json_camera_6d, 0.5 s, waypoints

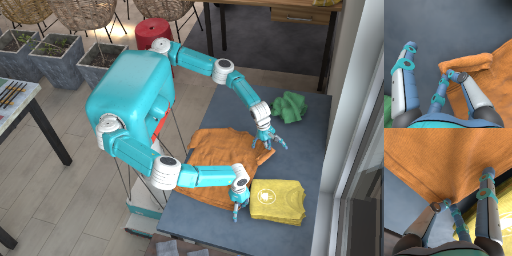R 198 318 1510, 12 66 74, 94 16 -30, 0, tips 0 -1 124, 81 0 120, 0 11 127, -75 0 122. L 353 86 1651, 31 74 60, -35 68 -65, 0, tips 0 4 124, 75 0 122, 0 -4 127, -76 0 122. Base. Camera 1369, -12 -66 -74
{"right": {"position": [0.198, 0.318, 1.510], "rotation": [0.319, -0.731, 0.603, 0.940, 0.165, -0.298], "gripper": 0.000, "thumb": [0.000, -0.001, 0.124], "index": [0.081, 0.000, 0.120], "middle": [0.000, 0.011, 0.127], "ring": [-0.075, 0.000, 0.122]}, "left": {"position": [0.353, 0.086, 1.651], "rotation": [0.885, 0.004, -0.465, -0.345, 0.675, -0.652], "gripper": 0.000, "thumb": [0.000, 0.004, 0.124], "index": [0.075, 0.000, 0.122], "middle": [0.000, -0.004, 0.127], "ring": [-0.076, 0.000, 0.122]}, "base": [0.000, 0.000, 0.000]}

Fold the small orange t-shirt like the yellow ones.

{"right": {"position": [0.198, 0.318, 1.510], "rotation": [0.319, -0.731, 0.603, 0.940, 0.165, -0.297], "gripper": 0.000, "thumb": [0.000, 0.032, 0.093], "index": [0.084, 0.000, 0.117], "middle": [0.000, -0.037, 0.075], "ring": [-0.075, 0.000, 0.122]}, "left": {"position": [0.354, 0.086, 1.650], "rotation": [0.884, 0.001, -0.467, -0.344, 0.676, -0.651], "gripper": 0.000, "thumb": [0.000, -0.028, 0.094], "index": [0.076, 0.000, 0.121], "middle": [0.000, 0.046, 0.074], "ring": [-0.076, 0.000, 0.122]}, "base": [0.000, 0.000, 0.000]}
